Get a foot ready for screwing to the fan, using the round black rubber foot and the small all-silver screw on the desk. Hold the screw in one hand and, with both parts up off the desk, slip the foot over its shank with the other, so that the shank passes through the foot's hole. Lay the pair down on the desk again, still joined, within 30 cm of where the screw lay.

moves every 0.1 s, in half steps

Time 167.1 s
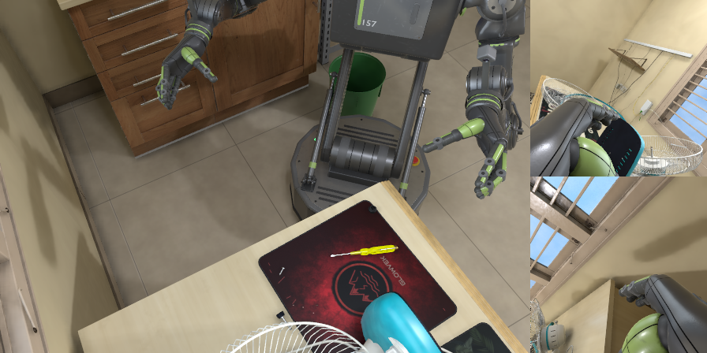C557 R451696438535514407408523469096t515488623i521606624m504606625r487607622l472604602e474725553 L575675369419516444447522582096t515512623i521394624m504394625r487393622l472396602e635740436

R502498499 L502500499
Lm500502500
Li498500500m500519499r500511501l500502501
Li496500500m500544485r500542494l502524507
Li495500500m502554462r502563467l506554496
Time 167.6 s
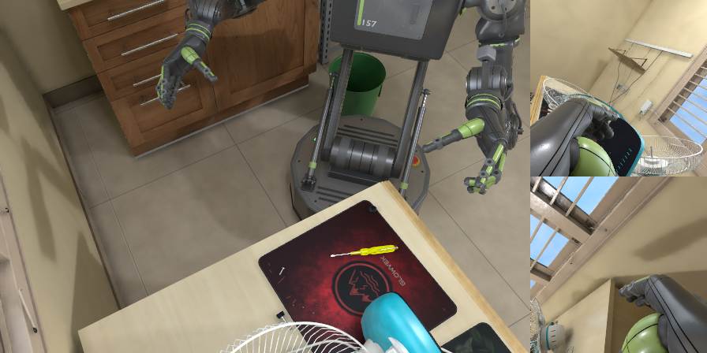C557 R451696438535514407408523469096t515488623i521606624m504606625r487607622l472604602e474725553 L575675369419516444447522582085t515512623i518395624m504430616r487425619l473413608e635740436

Lm502539457r503549448l507560468
Li498500500m502516470l505537455
Ll501510466
Lm500501494
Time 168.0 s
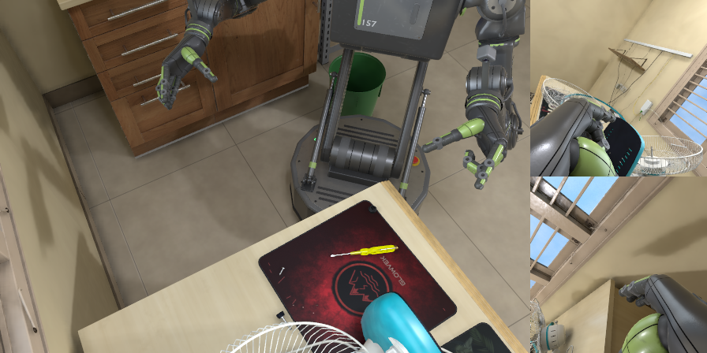C557 R451696438535514407408523469096t515488623i521606624m504606625r487607622l472604602e474725553 L575676369419516444447522582072t515512623i515395624m506456578r490460571l479462564e635740436

Lm500500496r500500498l500498495
Rm500498500 Lr500499496l501499497
Ri498500500m500481499r500489501l500498501
Ri496500500m500456485r500458494l502476507 Lr500500498l500500499
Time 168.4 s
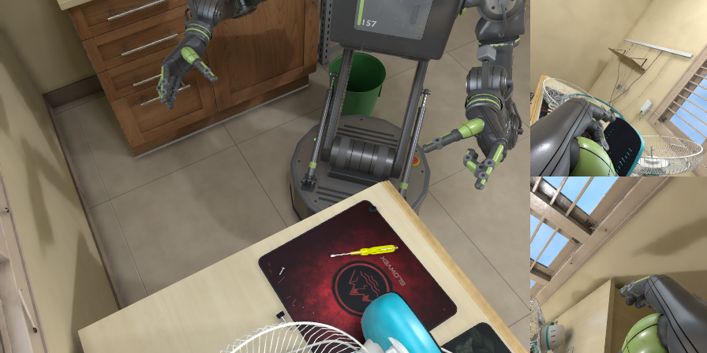C557 R451696438535514407408523469096t515488623i520606624m504593625r487598623l472602604e474725553 L575676369419516444447522582072t515512623i515394624m506456575r490460567l479461560e635740436

Ri495500500m502446462r502437467l506446496 Lr500500499
Rm502461457r503451448l507440468
Ri498500500m502484470r502479458l505463455
Rl501490466
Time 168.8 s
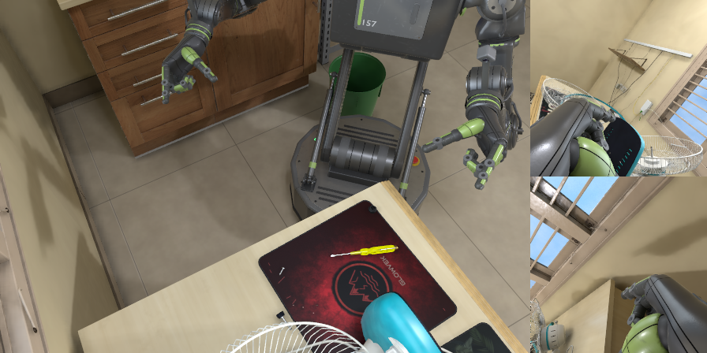C557 R451696438535514407408523469071t515488623i516605624m506544579r490539572l479537569e474725553 L575676369419516444447522582072t515512623i515394624m506456575r490460566l479461560e635740436

Rm500499494l500501485
Rt500501500i500499500m500500496r500501495l500502494 Lt500499500i500501500
R505500493500496504500t500512501i500489501 L500502500502502499500t500488501i500511501
R513502480501490511500t500515501i500487501 L497506504503502496500t500486501i500513501
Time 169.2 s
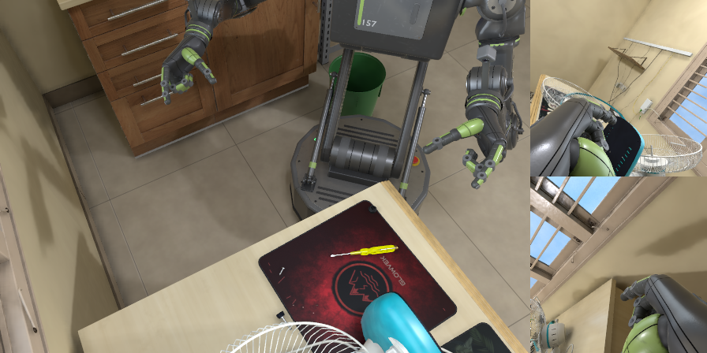C557 R452697437536515408408521467060t515495624i515597625m506544575r490540566l478539560e474725553 L575676369419517444448522583060t515505624i515402625m506456575r490460566l479461560e635740436

R522502467503484519500t500513498i500485494 L493512508505504491500t500487499i500515495
R528502457503480525500t500511492i500486486 L488518512505506488500t500489493i500514487
R534504447504474531500t501512484i501487484 L487524513506508486500t501487485i501513484
R541506438504470536500t501510485i501490489 L484528517509510482500t501490485i501510489
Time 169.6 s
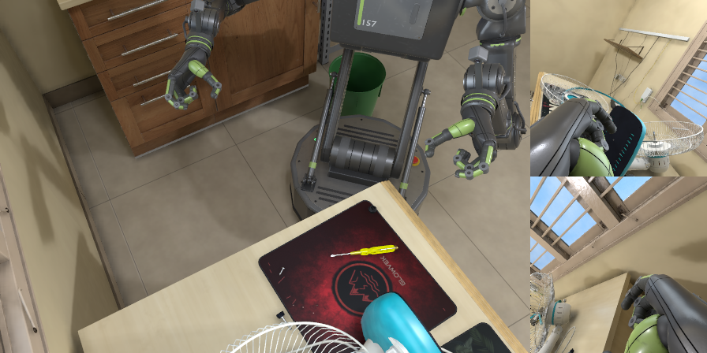C557 R459698427548526416413503451033t516513613i516578610m506544575r490540566l478539560e466719549 L572681373418527449455523586033t516487614i516422610m506456575r490460566l479461560e637739436

R542506432503468538500t500511490i501490496 L482530518509510482500t501490489i501509495
R544508431504468540500t500511496i501490499 L482530518509510482500t499497498i500501500
R542508437505470538500t501512499i501495500e433416450 L484530517510510484500t501487496i502511496m500500497r500500498l500500498
R539506443504472531500t501509500i500495500e441412449 L487526513508508485500t500496499i500502500m500500499r499500500l501500500
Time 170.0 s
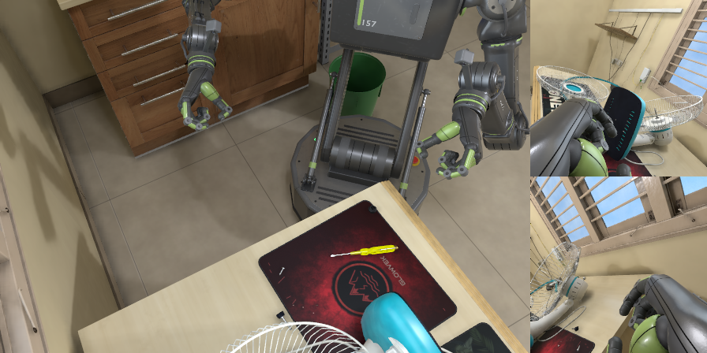C557 R468701413556544430429482432015t517526606i517568608m506544575r490540566l478539560e451705539 L568688377419541458464522591017t517476606i517432606m506456573r490460565l479461559e638738435

R535506449503474530500t500501500i500496499m500500499e454422447 L487524513506508486500m500500501r500500501
R527506455504478527500t500496500i500497500m500499500e469450446 L488522512505506488500t500501500i500502500m500500501r500500501
R523506460503480525500t500499500i500498500m500500501e485492447 L490520512505506488500i500499500m500500501
R525504461503482523500t501503500m500500501e497526444 L490520512505506488500
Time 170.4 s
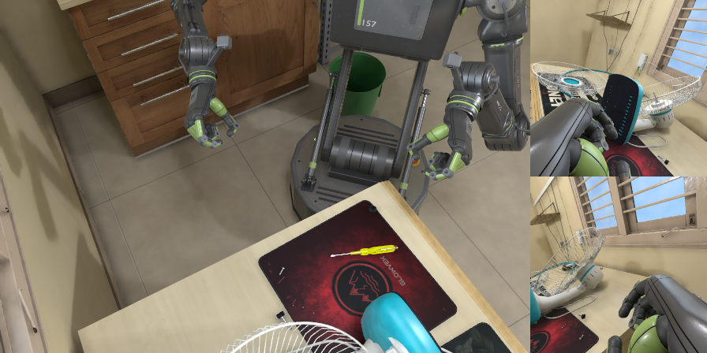C557 R474704404558557441447471420013t517526607i518565608m506543575r490540566l478539560e444694527 L565694380422551464471522593017t517476606i517431607m506456574r490460566l479461560e639738434

R532508453504478527500e505548428 L488524512507508488500t500501500
R540512440503470534500t501508497i502491496m500500498r500500498l501500499e510550408 L485530514508510485500
R544514436503466538500t500499500i500499500m500500499r500500499l501500500 L484534512509510482500
R544514436504468540500t500499501r500500501 L484536512509508482500
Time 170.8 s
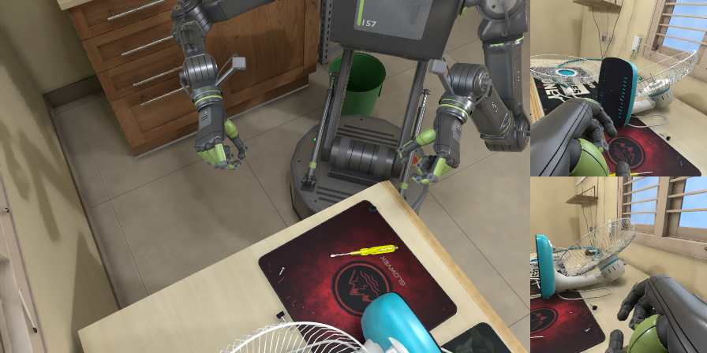C557 R483708391553573456475464410007t518531606i518561607m506543573r490540565l479539559e446704508 L561701383427562472479519596019t517477606i517429607m506456574r490460566l479461560e638737432

R541516438504468540500i499504502m500500501r500500501 L485536514510510484500
R540518440504468540500 L485538514510510484500
R539520443504468540500i500501500 L486538512507510483500e503494492
R538520446503466538500 L487538511509510482500
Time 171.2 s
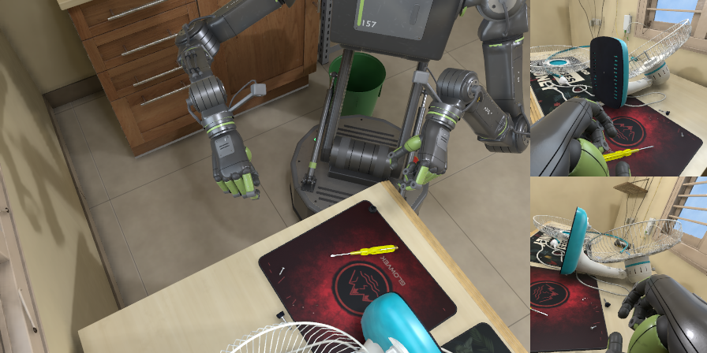C557 R491713378538588471510465407009t518529607i518564608m506543574r490540566l479539560e451705486 L557711386434573482489514598019t517477606i517429607m506456574r490460566l479461560e638736431

R534524447505466538500 L489538510509510482500
R531526449504468540500 L488540508509510482500
R530530452504468540500 L488542508509510482500
R526532454503468538500 L489542505509510482500
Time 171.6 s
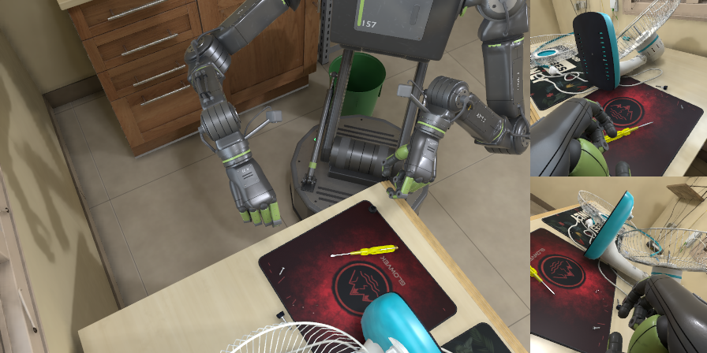C557 R497720367516597481543476413009t518529607i518564608m506543574r490540566l479539560e459702468 L555721388444582492498508600019t517477606i517429607m506456574r490460566l479461560e637735430

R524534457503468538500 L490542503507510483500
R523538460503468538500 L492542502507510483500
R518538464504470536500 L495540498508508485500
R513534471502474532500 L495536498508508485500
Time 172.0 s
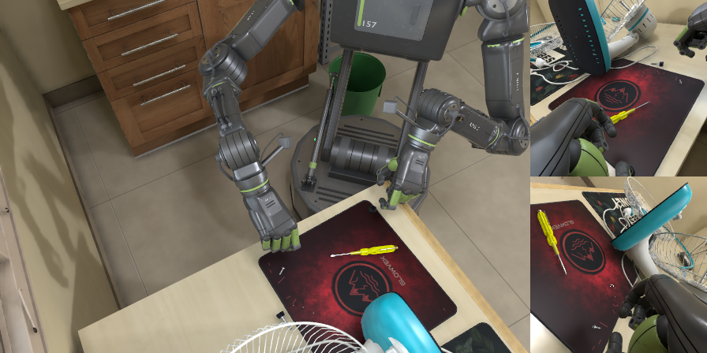C557 R500729358493599485566494425009t518529607i518564608m506543574r490540566l479539560e469697455 L553731387455589501506502600019t517477606i517429608m506456574r490460566l479461560e636735429

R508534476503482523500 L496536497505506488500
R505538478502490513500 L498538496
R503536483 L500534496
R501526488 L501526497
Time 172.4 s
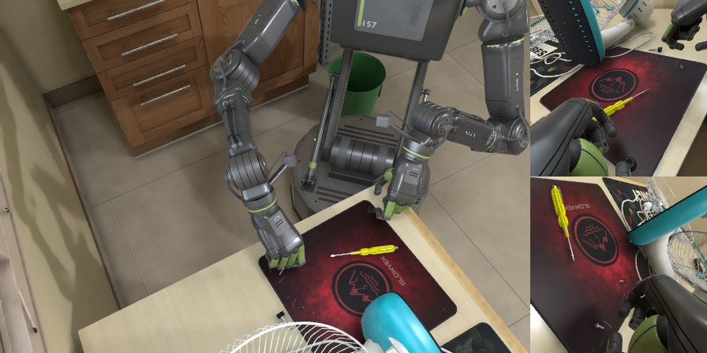C557 R501738354485598486572501430009t518529607i518564608m506543574r490540566l479539560e476697449 L553739386458591503508500600019t517477606i517429608m506456574r490460566l479461560e637736431

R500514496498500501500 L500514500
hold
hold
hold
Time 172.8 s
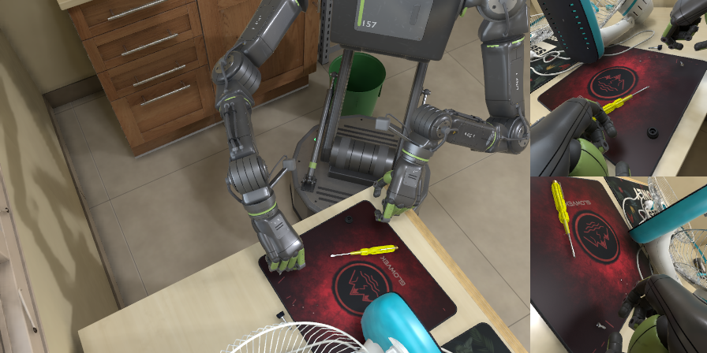C557 R501739353485598485572501430009t518529607i518564608m506543574r490540566l479539560e477698449 L553740386458591503508500600019t517477606i517429607m506456574r490460566l479461560e637737432

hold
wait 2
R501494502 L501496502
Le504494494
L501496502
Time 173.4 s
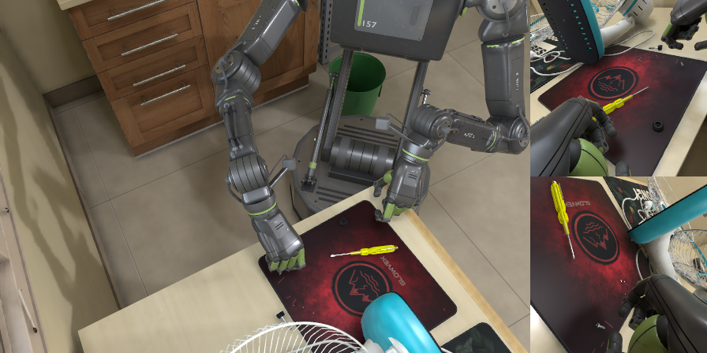C557 R501738353485598485572500430009t518529607i518564608m506543574r490540566l479539560e477698449 L553740386458591503508500600019t517477606i517429608m506456574r490460566l479461560e638736431

hold
hold
R503500505501500497500 L482490500500502500500
R503502510504498494500 L461482497500506500500
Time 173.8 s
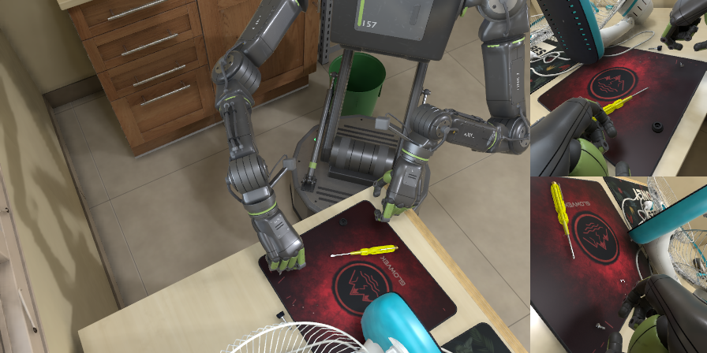C557 R501739353486598486572500430009t518529607i518564608m506543574r490540566l479539560e477698449 L551739386458591503508500600019t517477606i517429608m506456574r490460566l479461560e636736430

R502506513505498493500 L440482496500508500500
R502510513507498492500 L430490494500510500500
R504512512509498491500 L437504493500510500500
R504512507507498492500 L454518492501508502500
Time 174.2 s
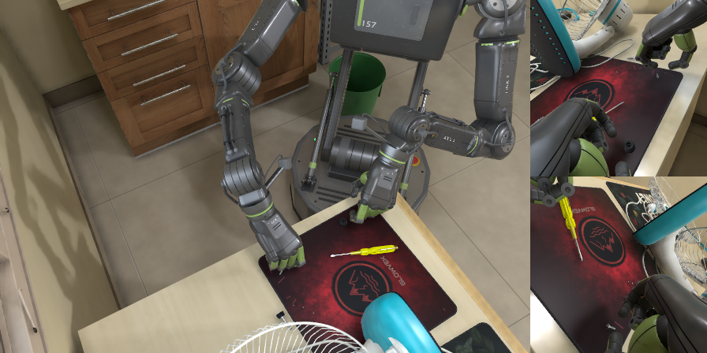C557 R501741356492599491573499432009t518529607i518564608m506543574r490540566l479539560e477699449 L537738385459591507515499599019t517477606i517429608m506456574r490460566l479461560e625734426

R504508503504500496500 L474524493499506503500
R503506501504500498500 L490522494
L499514498
L503504501500500500500
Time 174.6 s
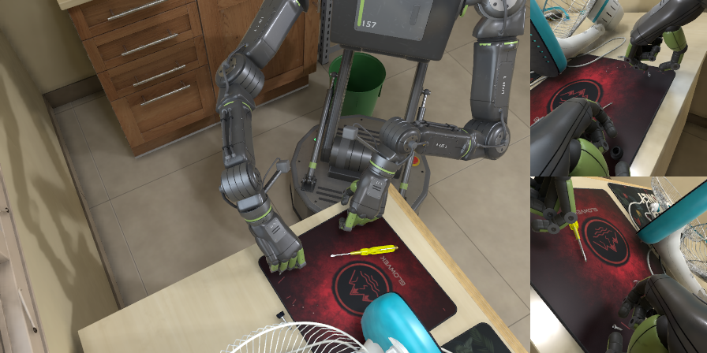C557 R502743356495600494573500432009t518529607i518564608m506543574r490540566l479539560e479699448 L533743383458590508518500598019t517477606i517429608m506456574r490460566l479461560e623735427

L503498501
hold
hold
R501502502 L502502499
R500506500 L501506497
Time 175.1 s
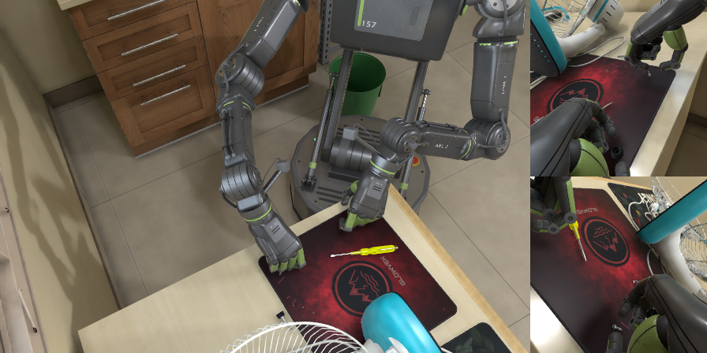C557 R502743356495600494573500432009t518529607i518564608m506543574r490540566l479539560e479699448 L534743383458590508518500598019t517477606i517429608m506456574r490460566l479461560e624735427

R502510499 L501508497
R504508498498498501500 L501506497
R504508498 L503506496
R502508499 L503506496
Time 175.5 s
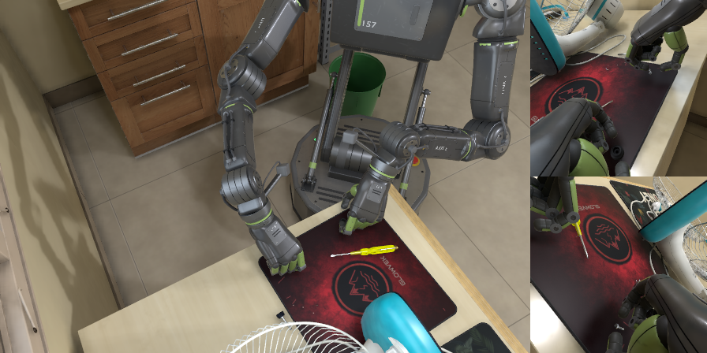C557 R502746355494600493574499432009t518529607i518564608m506543574r490540566l479539560e480700448 L534745382458590508518500598019t517477606i517429608m506456574r490460566l479461560e624735428

R501508497 L501508497
R501506497 L501508497
R500504496 L501506497
R500504496 L501506497
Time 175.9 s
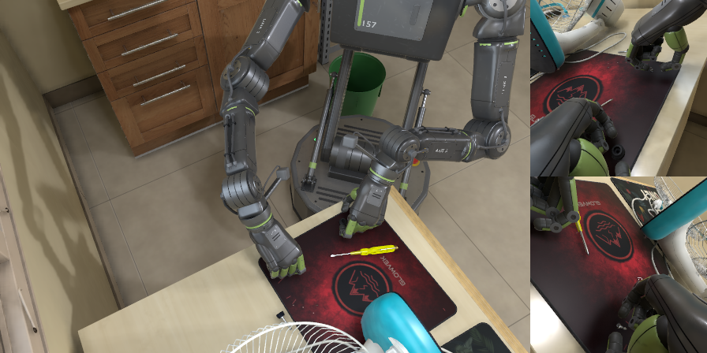C557 R502748354494600493574500432009t518529607i518564608m506543574r490540566l479539560e482700447 L534747381458590508518500598019t517477606i517429608m506456574r490460566l479461560e624735428

R502504495 L501508497
R500506496 L501508497
R500506496 L502506499
R502504495 L502506499
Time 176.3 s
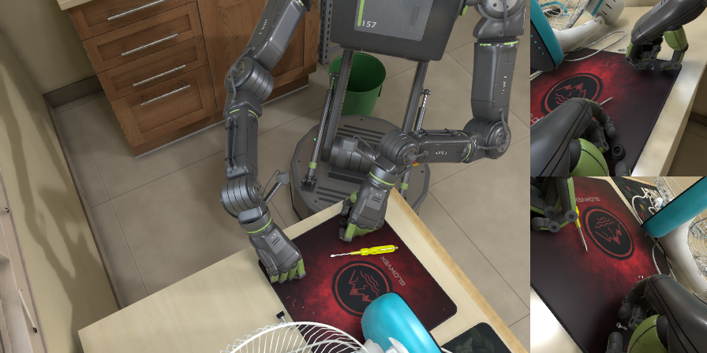C557 R502750353494600493574500432009t518529607i518564608m506543574r490540566l479539560e484699445 L534749380458590508518500598019t517477606i517429608m506456574r490460566l479461560e625736429

R503504496 L501508497
R501498502 L501498502
hold
hold
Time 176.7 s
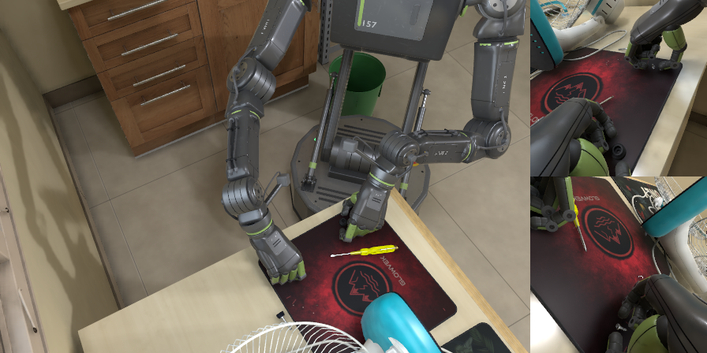C557 R502750352494600493574499432009t518529607i518564608m506543574r490540566l479539560e485699444 L534749380458590508518500598019t517477606i517430607m506456574r490460566l479461560e625736429

hold
hold
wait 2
R500498500
R499502498503498501500
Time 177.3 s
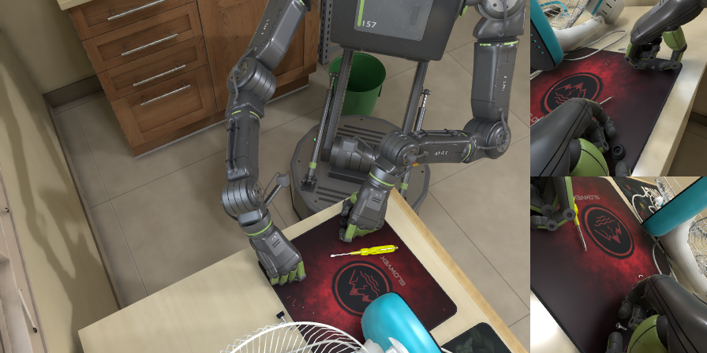C557 R502750352494600493574500433009t518529607i518564607m506543574r490540566l479539560e486699444 L534749380458590508518500598019t517477606i517430607m506456574r490460566l479461560e625736429

R501504497 Li499500501
R501506497
R501498502
R500498504
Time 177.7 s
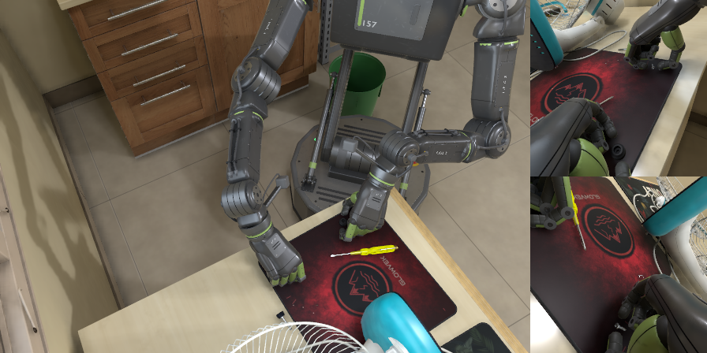C557 R502750351494600494574501433009t518529607i518564607m506543574r490540566l479539560e488697442 L534749380458590508518500598019t517477606i517430608m506456574r490460566l479461560e625736429

R500498504i499501501
hold
Li500499500
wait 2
R501500502
Rt499505500i500496501 Lt500495500i500504500
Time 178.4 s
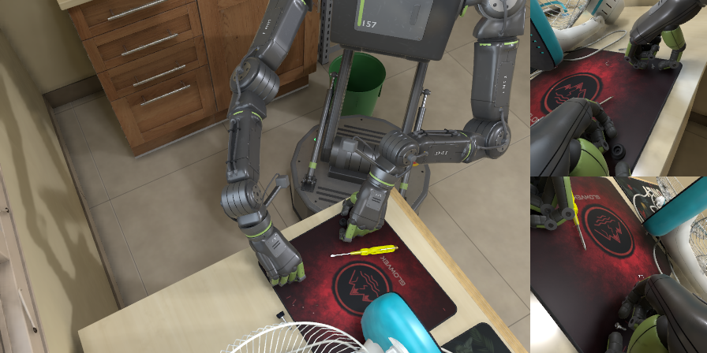C557 R502750352494600494574501433009t518529607i518564607m506543574r490540566l479539560e488697443 L534749380458590508518500598019t517477606i517430608m506456574r490460566l479461560e625736429

Rt500505500 L498500501i500505500
R501500502i501495500
Rt500502500i501495500 Li501505500
Ri501495500 Li501505500
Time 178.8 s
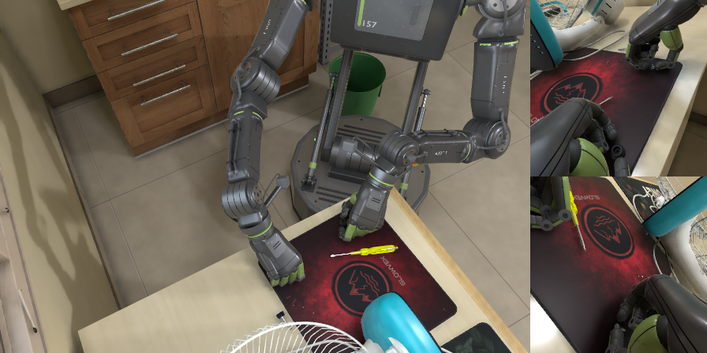C557 R502750351494600494574500433001t518535607i519559608m506543574r490540566l479539560e488697443 L534749380458590508518500598012t517472606i517435607m506456574r490460566l479461560e624736429

Rt500502499i500495500 Lt501498500
Rt500502500i500495500 Lt500497500i500505500
Rt500503500i500495500 Lt500496500i500505500
Rt500503500 Lt500496500
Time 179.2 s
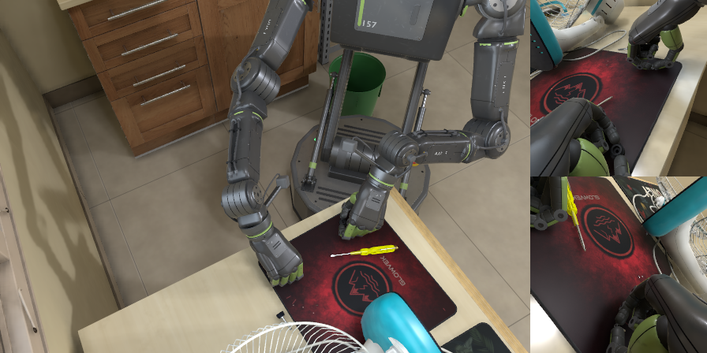C557 R502750351494600494574500433000t517537607i519554608m506543574r490540566l479539560e488697443 L534749380458590508518500598006t517470606i518440608m506456574r490460566l479461560e624736429

Rt500500499i500499499 L501500502t500501500i500501500
Rt500500498i500499498m500500498r500500497l500500498 Lt500499499i500502499m500500498r500500498l500500498
Rm500500497 Lm500500497r500500497
R501498502t500502499i500497500m500500497r500500497l500500497 Lt500498499m500500497r500500497l500500497
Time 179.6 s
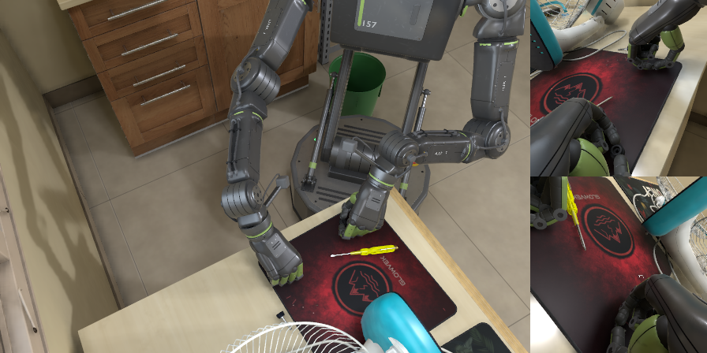C557 R502751351494600494574501433000t517536606i519553607m506543572r490540564l479540558e488697443 L534750380458590508518500598006t517469606i518441608m506456573r490460565l479461558e624736429

Rm500500497r500501497 Li500502499m500500497r500500497
Rl500500498 Lm500500497l500499498
Rt501503499m500501498 Lt500499500r500499498
hold
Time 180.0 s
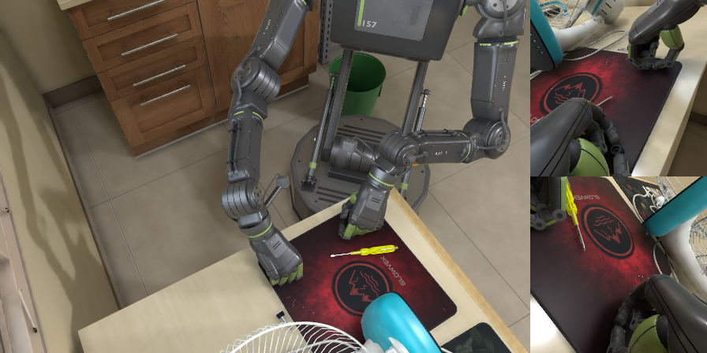C557 R502750351494600494574501433000t517536606i519552608m506544569r490541561l479540556e488697443 L534750380458590508518500598005t518468606i518441607m506456569r490460562l479460556e624736429

hold
R500496504 L501498502
R502494504 L501494502
R501490502 L499490503
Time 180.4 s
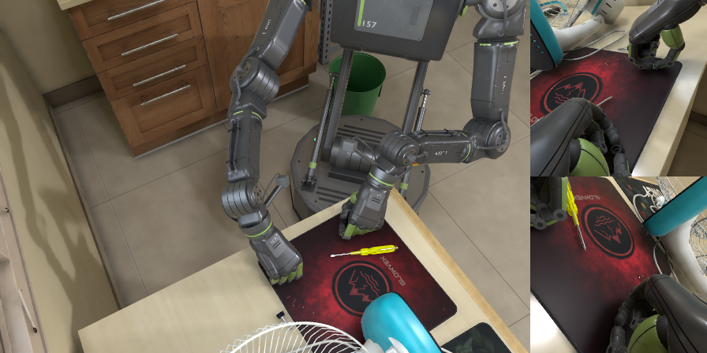C557 R502750352494600494574501433000t518536606i519553608m506544569r490541561l479540555e487697443 L534749380458591508518500598004t518468606i518441607m506456569r490459561l479460555e624736429

R501486502 L500486500
R501480502 L500482500
R502476504 L501478502t500499499i501503499
R504468504497498499500 L502472499
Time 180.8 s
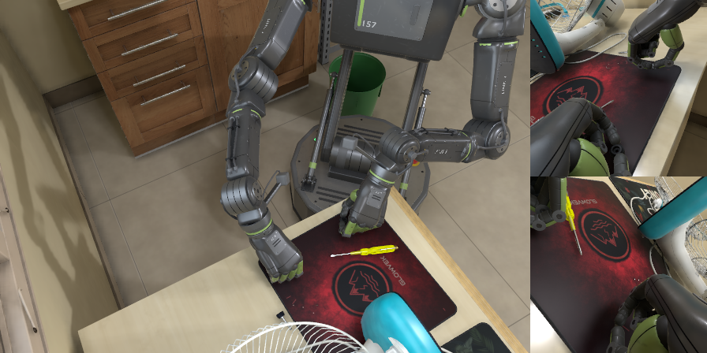C557 R502747352494600494574501433000t518536606i519553608m506544569r490541561l479540555e486696443 L534746380458590508518500598004t518468606i518441607m506456569r490459561l479460555e624735428

R506462508496496497500 L504472498503502501500
R511464513490490494500 L504476498507506505500
R512472516484484490500 L504478496512510507500
R518476518483480488500 L507480492515512508500
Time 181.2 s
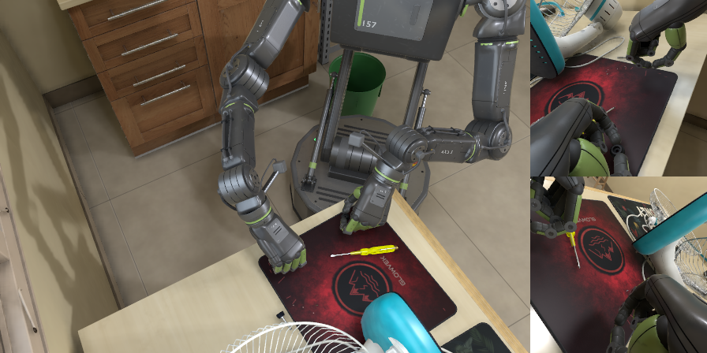C557 R504740353499599486579492439000t518536606i519553608m506544569r490541561l479540555e481698447 L534741380456589515522495597004t518468606i519441608m506456569r490459561l479460555e624733425

R522476522482478486500 L509480491516514510500
R527478527480476486500 L510480488516514510500
R529480528480476486500 L510478488516514510500
R532480529480476486500 L510480488516514510500
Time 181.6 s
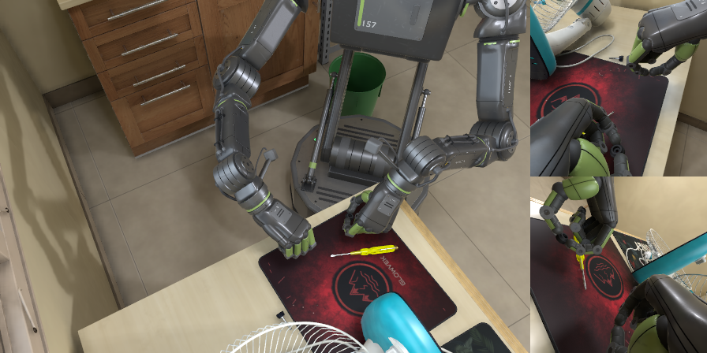C557 R510735358513595473586476456000t518536606i519553608m506544569r490541561l479540555e476705453 L536737378452582530533485593004t518468606i519441608m506456569r490459561l479460555e625730422

R533484531480476486500 L510482488519512511500
R536486532480476486500 L510484488519512511500
R536488532480478487500 L511484490516514510500
R538490532480478487500 L511484490516514510500
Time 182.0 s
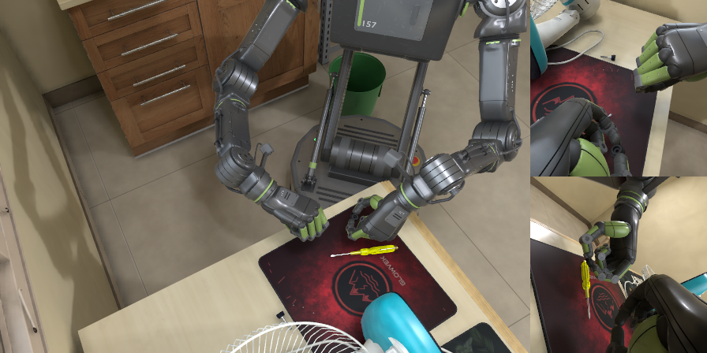C557 R518731364528588461589461477000t518536606i519553608m506544569r490541561l479540555e475712458 L538733375450573546544476586004t518468606i519441608m506456569r490459561l479460555e625727419

R538492532480476486500 L510484488516514510500
R537494531480476486500 L508486489516512510500
R537494531480476486500e510522511 L507488492516512510500
R537496529480476486500 L508490494516514510500
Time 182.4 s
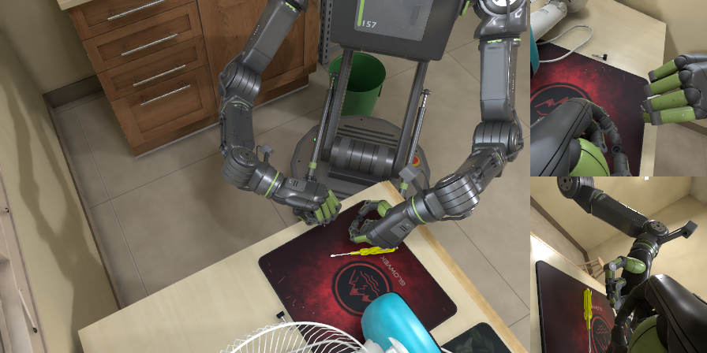C557 R527730371545577455586450500000t518536606i519553608m506544569r490541561l479540555e477718462 L540730373450563560555469578004t518468606i519441608m506456569r490459561l479460555e623724417

R534498528480476486500 L505488493516514510500
R532500524480476486500 L503490496516514510500
R530502521480476487500 L501490497516514510500
R527502518480476487500 L502492499518512509500
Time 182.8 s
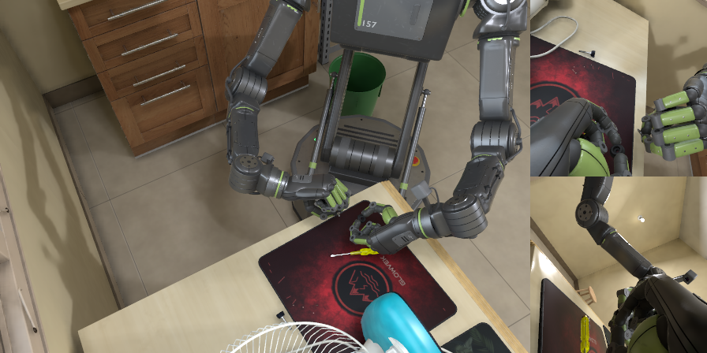C557 R534729376561564453578443524000t518536606i519553608m506544569r490541561l479540555e481723462 L540728372454551573565464567004t518468606i519442608m506456569r490459561l479460555e620719414

R524502517480476487500 L498492501516512510500
R517502512483480488500t500502500i501498498 L497496504513512509500
R511502508487484491500 L496496504512510505500
R510502506490488494500 L495494507508506503500
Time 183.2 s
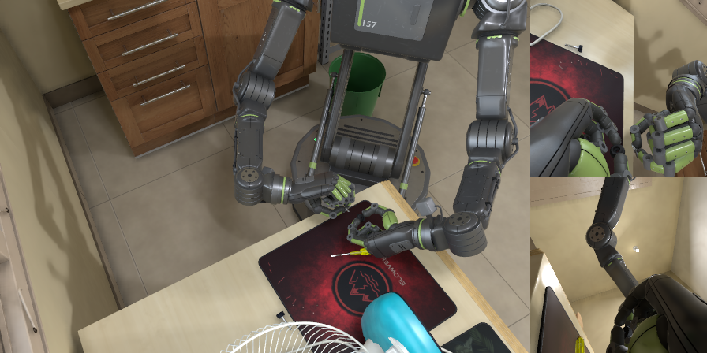C557 R538730378573551455568441543000t518536607i519552608m506544569r490541561l479540555e486723460 L540727373458539582573462556004t518468606i519441608m506456569r490459561l479460555e615716412

R508500503494492496500 L494494510504504503500
R505498502
hold
hold
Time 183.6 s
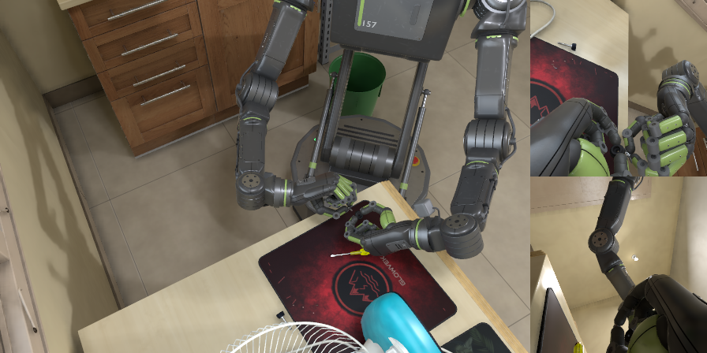C557 R540730379576549457565441547000t518537607i520553608m506544569r490541561l479540555e487723458 L539726374459537583575462554004t518468606i519441608m506456569r490459561l479460555e614715412

hold
hold
L495498507505490511500
L492498511510482520500
L495502512509482518500
